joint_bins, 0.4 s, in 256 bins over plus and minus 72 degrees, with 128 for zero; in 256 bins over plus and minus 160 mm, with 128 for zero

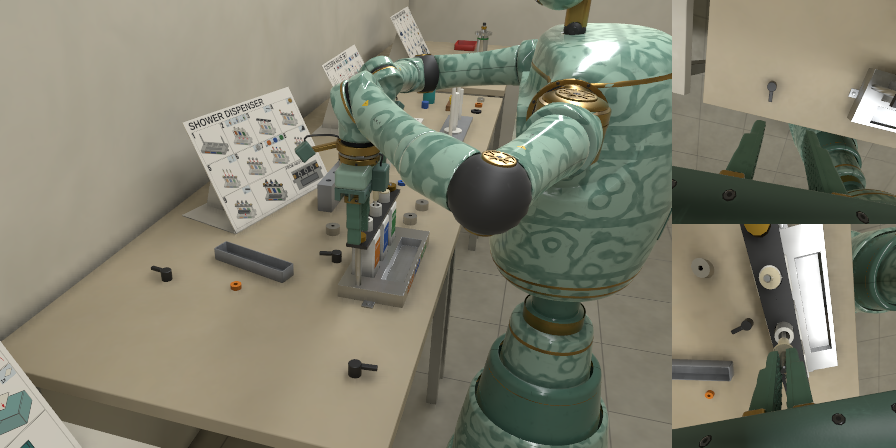R joints 84 14 -79 103 -143 125 134, 401 -6 220, 1 1 -100, -100 1 -1, 7. L joints 99 78 -85 128 136 -118 -89, 350 338 270, 0 0 -100, 1 -100 0, 39. Torso joints 377. Base. Camera 124 1206 730, 26 -86 -45, -96 -29 0

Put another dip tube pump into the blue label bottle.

126 128 127 128 127 126 129 0 128 128 128 128 128 128 128 91 128 128 128 128
